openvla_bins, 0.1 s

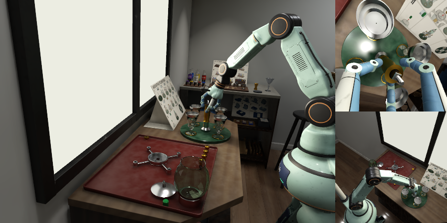R 231 -18 1405, -34 80 50, 22 -45 86, 45, tips 0 -30 146, 26 15 146, -26 15 146. Base. Camera 562, 4 -95 -31

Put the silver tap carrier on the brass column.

128 127 128 128 128 128 82 128 128 128 128 128 128 128 128 128 128 128 128
